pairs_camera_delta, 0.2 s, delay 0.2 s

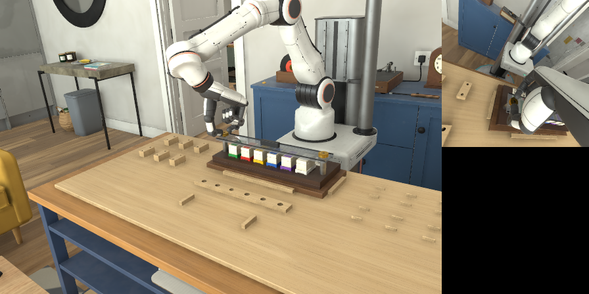R 16 -37 1198, 6 92 38, 83 -26 50, 7, tips 24 46 154, 25 84 156, 9 63 89, -14 60 80, -31 59 72. Base. Camera 1358, -7 -93 -37

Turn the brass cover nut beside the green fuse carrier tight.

position x=-2 y=+1 z=+1 rotation rx=+1.1 ry=+19.1 rz=+7.3 grip=+3 thumb thumb_x=+0 thumb_y=-2 thumb_z=+0 index index_x=+0 index_y=+1 index_z=+0 middle middle_x=+0 middle_y=+0 middle_z=+1 ring ring_x=+0 ring_y=+0 ring_z=+0 little little_x=+1 little_y=+0 little_z=+0 | base forward=+0 left=+0 turn_left=+0.0
